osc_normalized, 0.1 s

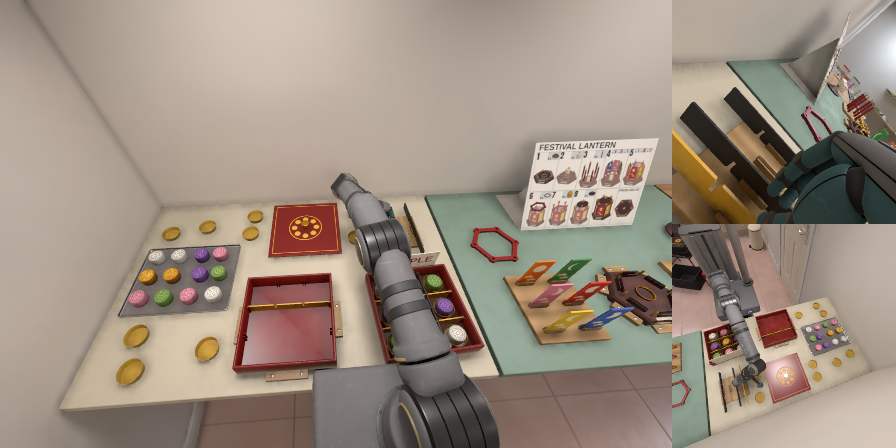R 621 -47 69, 0 -12 -99, 3 -99 12, 14, tips 12 26 104, 18 52 106, 3 53 105. Base. Head -5 48. Camera 20 153 732, 67 -5 -74, -8 -100 0

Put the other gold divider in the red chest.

[0.002, -0.001, 0.003, 0.000, 0.000, 0.000, 0.65, 0.000, 0.000, 0.000, 0.000, 0.000, 0.000, 0.000, 0.000, 0.000, 0.000, 0.000, 0.000, 0.000, 0.000]
